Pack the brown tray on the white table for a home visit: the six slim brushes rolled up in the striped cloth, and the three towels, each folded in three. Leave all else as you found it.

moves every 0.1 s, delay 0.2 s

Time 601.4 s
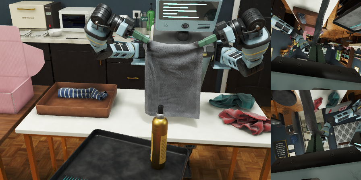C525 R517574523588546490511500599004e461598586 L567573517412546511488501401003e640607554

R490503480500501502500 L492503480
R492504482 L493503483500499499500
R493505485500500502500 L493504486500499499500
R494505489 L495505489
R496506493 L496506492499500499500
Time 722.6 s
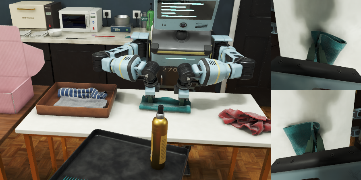C525 R524665567504594535509465593007e459618592 L563664561503594535491535407009e637615560

R500483494495497499500e500486501 L500483496495497499500
R500480490494496499500 L501480494494496499500
R500479486493495499500 L501478492493495499500
R500477483492495499500 L501477490493495499500
R500476480492495499500 L501476489492495499500e500479504
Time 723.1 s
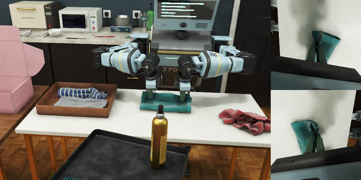C525 R524657564504596526503474596007e458613592 L564656559503597526497526403008e637609561

R500475478492494499500 L500475487491494498500
R500474476491494499500 L500474486491494498500
R500474474490494499500 L500474485491494499500
R501474472490493499500 L500473484490494499500
R501475472490493499500 L500474484490494498500
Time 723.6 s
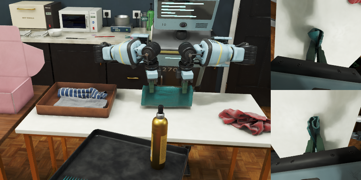C525 R524643552504599512492489599007e461607591 L564642552504599511507511401008e637599563

R501475471489494498500e508487498 L500475484490494498500
R501477471489494498500e508487498 L500477483490493498500e495480508
R501478472490493499500e509488498 L500478483490493498500
R502480472490493499500 L499480484490494498500
R502483473490494498500 L499483484490494499500
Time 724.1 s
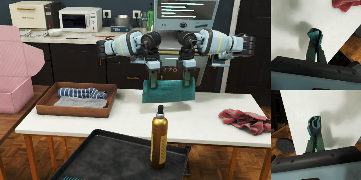C525 R524630536506600494480507598007e466600589 L564629543506600493519492402007e634589566

R502485474490494498500 L499486484490494499500
R501488476490494499500 L499488486491494498500
R502492478491495499500 L499492488491494498500
R502495481492495499500 L499495489491495499500
R502498484492495499500 L499498490492496499500
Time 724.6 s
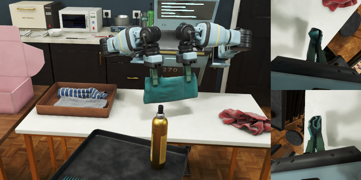C525 R525622522510597478470524592007e470597587 L563621535510597478529475408007e631583569

R501499487493496499500 L499499492493496499500
R500500491494497499500 L499500495494496499500
R500500494494497499500 L500500497495496499500
hold
L500500500499499500497
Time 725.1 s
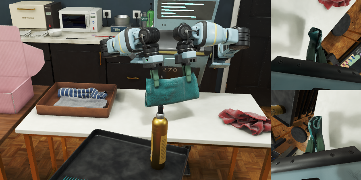C525 R526621515514594468464535586007e471598587 L562620531514593466536464414007e629581570

hold
hold
hold
hold
B501499497
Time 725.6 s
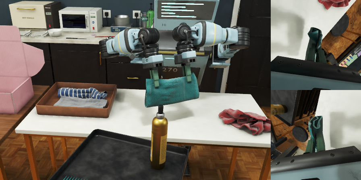C525 R526621515515593466463537585007e470599587 L562620531515593465537462415007e628580570

B502494488
B505488475
B508481461
B510475449
B511470439
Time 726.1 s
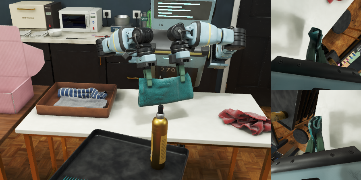C525 R515621517513593465467537587007e465599590 L552620531513593465533462413007e622581567

B512467433
B513465429
R500500500 B513465429
L500500500500501500500 B513466431
B512469436
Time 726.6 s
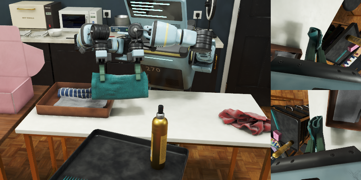C525 R461621532504593463489537592007e432599614 L500620537504593463511462408007e580581556

L501499500 B510473444
B508478455
B506484467
B504491481
L502500499500501500500
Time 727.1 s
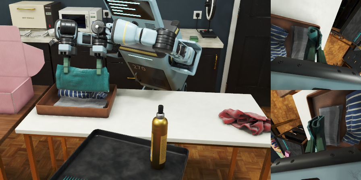C525 R418621556497593463508538592007e406599645 L458620552496593463491462408007e537581555

L502500499
hold
hold
hold
hold
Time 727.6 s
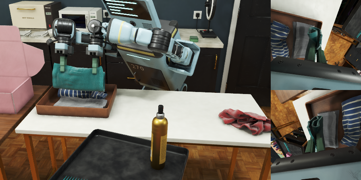C525 R415621559496593463510537592007e402599649 L455620554495593463489462408007e531581555

hold
R500502499 L500502499
R499505497 L499505497
R499509494 L499508494
R499511491 L499511491
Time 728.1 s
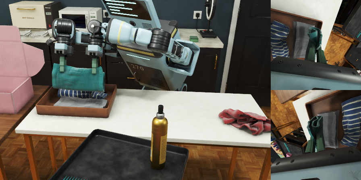C525 R414622559496593463510537592007e402599649 L454621554495593463489462408007e531581555

R499514489 L499515489
R498517488 L499517488
R497518487 L499518488
R498517487 L498518488
R498517488 L498517489
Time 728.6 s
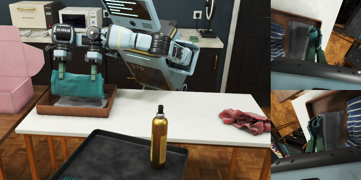C525 R414629553496593463510537592007e403602646 L453628548495593463489462408007e531585552

R498516490 L499516490500500499500
R499515493 L500515493
R499514496 L499515496e501504498
R500513499 L500513499
R500512503 L500512503
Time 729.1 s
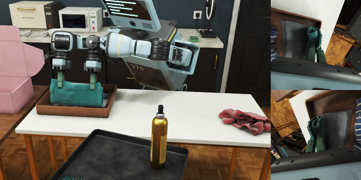C525 R413638548496593463510537592007e405607642 L453637544496593463489463408007e531590550

R500511506501501499500 L501511506501500500500
R501510508 L501510509
R502510511502500500500e494502509 L501510511502501500500
R501510513502500500500e494499508 L501510512502501499500
R501509513503500499500e495502507 L501509513502501499500
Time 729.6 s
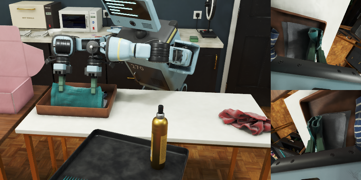C525 R413644550496593464511536593007e403610644 L453643546496593464490464407007e531592549

R501510513503500499500 L501509513503500500500
R501511513503501500500 L501511513503500500500
R501511512503501500500 L501512513503501499500
R501511512504500499500 L501511513504501499500
R501512512504500499500 L501511511504500500500
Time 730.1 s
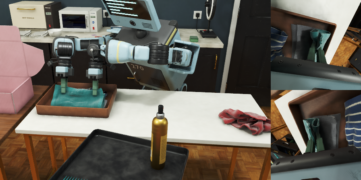C525 R414650557496595468511532594007e400612649 L454649553496595468489468406007e530594549

R502512510504500499500 L501511510504500500500
R501511509504500500500 L501511509504500499500
R501510508504500500500 L501510508505500499500
R500510507504500499500 L501510507505500499500
R500510506505500499500 L501510506504501500500
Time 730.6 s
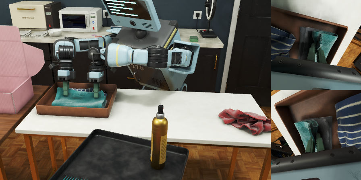C525 R415656563497597475511525596007e399614651 L454655559497597475489474404007e529598548

R500509505504501500500 L501510505504501500500
R501507504503500500500 L501508504504500500500
R501506503503500500500 L500506503503500500500
R500505502 L500504503502500500500
R500504501502500500500 L500503502502500499500e500498501
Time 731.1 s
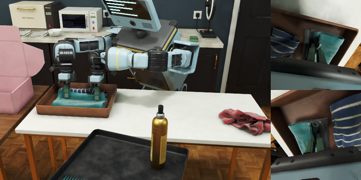C525 R415660566498598481511519598007e399616651 L455659561498598481489481402007e529602547

L500502501e500497501
R500500501
hold
hold
hold
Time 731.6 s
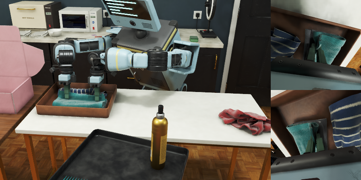C525 R415661566498598483511517598007e399617650 L455660562498598483489483402007e529602547

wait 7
R500501501501500500503 L500501501501500500503
R500501502502500499515 L500501502502500500515
R500501503503500499500 L500501503503500500500
R501500503504500500506 L501500504504500500506
R501500504505500500500 L501500505505500500500
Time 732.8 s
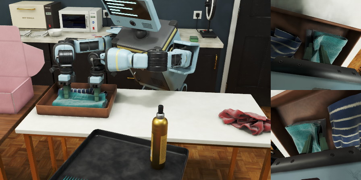C525 R415662567499599485511516598022e399617650 L455661563498599484489484402022e529602547

R501499505505500500503 L500500505505500500503
R500499505504500500500 L500499505504500499500
R500497505503500499500e500494501 L500497505503500499500
R501496505502500499500 L500495504502500500500
R501494505502500500497 L501494504502500500497
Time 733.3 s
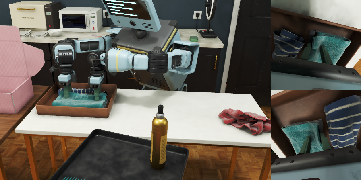C525 R415661569499600492511508599031e400616649 L455660565499600492489492401031e529604546

R501493505501500500496 L501493505501500500496
R500492504 L501492505
R500491505500500500503 L500491505500500500503
R501490506 L500490505
R501490506499500500500 L500490506499500500500
